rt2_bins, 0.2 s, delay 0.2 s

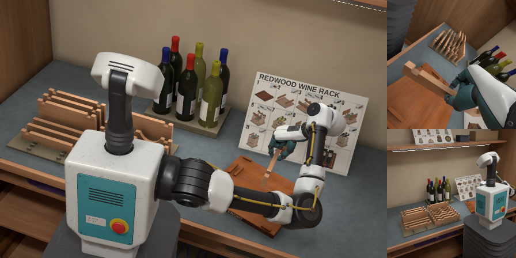R 438 -403 197, 4 14 -99, 19 97 15, 2, tips 15 35 124, 16 59 125, 6 44 67, -10 40 60, -20 38 55. Base. Camera -891 -281 1262, 79 9 -61, 19 -98 10

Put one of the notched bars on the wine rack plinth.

0 128 129 128 128 128 128 255 128 128 128 128 128 128 128 128 128 128 128 128 128 128 128 128 128 117
